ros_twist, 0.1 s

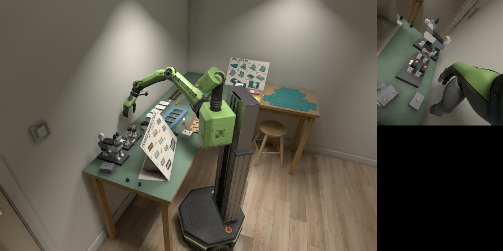R 536 -503 147, 12 -9 -99, 72 70 2, 64, tips 15 8 124, 24 86 126, 6 86 125, -10 41 66. Base. Camera 479 1048 1072, -21 -80 -57, -97 24 2

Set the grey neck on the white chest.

twist: {linear: {x: 0.005, y: 0.000, z: -0.098}, angular: {x: 0.00, y: 0.00, z: 0.00}}
gripper: {position: 0.064}
thumb: {thumb_x: 0.000, thumb_y: 0.000, thumb_z: 0.000}
index: {index_x: 0.000, index_y: 0.000, index_z: 0.000}
middle: {middle_x: 0.000, middle_y: 0.000, middle_z: 0.000}
ring: {ring_x: 0.000, ring_y: 0.000, ring_z: 0.000}
cmd_vel: {linear: {x: 0.000, y: 0.000}, angular: {z: 0.00}}
